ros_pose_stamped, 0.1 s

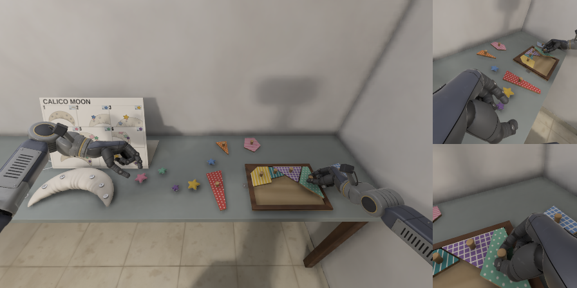R 547 -370 801, 41 56 -72, 82 -57 2, 2, tips 15 34 124, 16 60 125, 7 44 72, -9 41 64, -21 39 58. L 481 262 932, -47 -62 -63, -80 60 0, 17, tips 15 -24 124, 15 -69 125, 6 -44 74, -10 -40 66, -22 -39 59. Base. Head 0 41. Camera 117 0 1359, 75 0 -66, 0 -100 0
right_pose: {position: {x: 0.5475, y: -0.3696, z: 0.8012}, orientation: {x: -0.820, y: -0.434, z: -0.335, w: 0.163}}
right_gripper: {position: 0.0024}
right_thumb: {thumb_x: 0.0150, thumb_y: 0.0344, thumb_z: 0.1244}
right_index: {index_x: 0.0156, index_y: 0.0597, index_z: 0.1254}
right_middle: {middle_x: 0.0067, middle_y: 0.0440, middle_z: 0.0725}
right_ring: {ring_x: -0.0095, ring_y: 0.0406, ring_z: 0.0642}
right_little: {little_x: -0.0210, little_y: 0.0391, little_z: 0.0581}
left_pose: {position: {x: 0.4808, y: 0.2615, z: 0.9316}, orientation: {x: 0.403, y: -0.809, z: 0.190, w: 0.384}}
left_gripper: {position: 0.0169}
left_thumb: {thumb_x: 0.0150, thumb_y: -0.0244, thumb_z: 0.1244}
left_index: {index_x: 0.0152, index_y: -0.0688, index_z: 0.1255}
left_middle: {middle_x: 0.0065, middle_y: -0.0439, middle_z: 0.0738}
left_ring: {ring_x: -0.0096, ring_y: -0.0398, ring_z: 0.0661}
left_little: {little_x: -0.0216, little_y: -0.0391, little_z: 0.0590}
base: {forward: 0.0000, left: 0.0000, turn_left: 0.000}
head: {pan: 0.000, tilt: 0.721}

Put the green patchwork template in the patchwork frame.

right_pose: {position: {x: 0.5470, y: -0.3699, z: 0.7953}, orientation: {x: -0.821, y: -0.431, z: -0.337, w: 0.163}}
right_gripper: {position: 0.0000}
right_thumb: {thumb_x: 0.0147, thumb_y: 0.0365, thumb_z: 0.1241}
right_index: {index_x: 0.0154, index_y: 0.0580, index_z: 0.1249}
right_middle: {middle_x: 0.0066, middle_y: 0.0439, middle_z: 0.0723}
right_ring: {ring_x: -0.0095, ring_y: 0.0407, ring_z: 0.0640}
right_little: {little_x: -0.0207, little_y: 0.0391, little_z: 0.0581}
left_pose: {position: {x: 0.4810, y: 0.2614, z: 0.9314}, orientation: {x: 0.403, y: -0.809, z: 0.190, w: 0.384}}
left_gripper: {position: 0.0167}
left_thumb: {thumb_x: 0.0151, thumb_y: -0.0242, thumb_z: 0.1244}
left_index: {index_x: 0.0151, index_y: -0.0689, index_z: 0.1255}
left_middle: {middle_x: 0.0064, middle_y: -0.0438, middle_z: 0.0735}
left_ring: {ring_x: -0.0096, ring_y: -0.0399, ring_z: 0.0662}
left_little: {little_x: -0.0214, little_y: -0.0391, little_z: 0.0590}
base: {forward: 0.0001, left: 0.0000, turn_left: 0.000}
head: {pan: -0.002, tilt: 0.720}
